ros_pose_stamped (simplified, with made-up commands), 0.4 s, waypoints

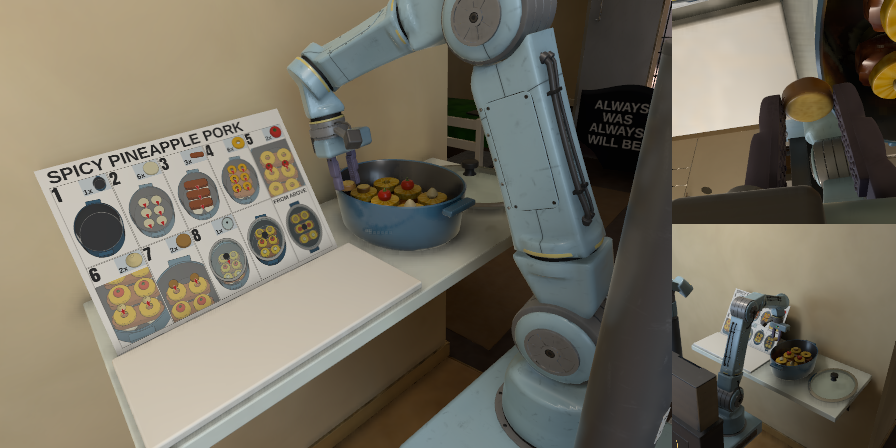R 467 54 142, -18 0 -98, 1 -100 0, 28. Camera -124 479 432, 73 -50 -46, -61 -79 -11
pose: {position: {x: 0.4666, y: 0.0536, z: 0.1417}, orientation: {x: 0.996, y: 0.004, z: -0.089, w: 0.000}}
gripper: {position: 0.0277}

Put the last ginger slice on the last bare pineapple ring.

pose: {position: {x: 0.5297, y: -0.0905, z: 0.1386}, orientation: {x: 0.996, y: 0.005, z: -0.089, w: 0.001}}
gripper: {position: 0.0245}
